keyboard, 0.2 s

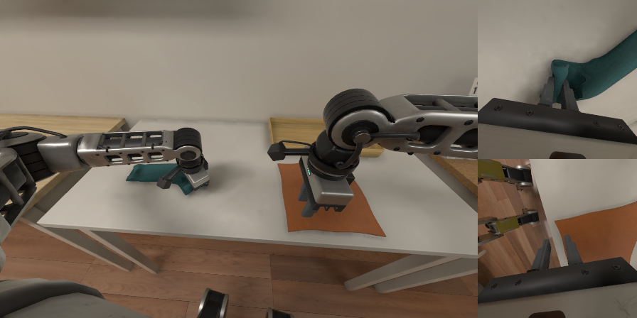R 146 313 184, 0 100 0, 7 0 100, 28. L -150 433 330, -15 97 19, -61 -24 75, 14. Base. Camera 449, 0 69 72, 100 0 0

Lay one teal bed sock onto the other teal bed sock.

L> a5 r15 w6 k3 l2 x7
